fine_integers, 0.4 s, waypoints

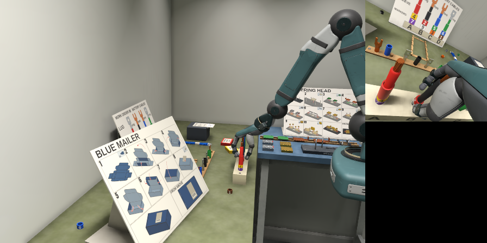R 482 -25 896, 5 13 -99, 96 -29 1, 28, tips 15 25 124, 24 69 125, 6 68 125. Base. Camera 216 1156 1339, 40 -88 -25, -91 -41 0
48244,-2498,89589,-24562,-18223,-1801,2846,1510,2482,12439,2432,6859,12520,630,6795,12475,0,0,0

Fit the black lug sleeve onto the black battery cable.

48757,-2190,100381,-24511,-18338,-1709,2809,1509,2576,12440,2430,6872,12518,627,6806,12472,-3,0,2
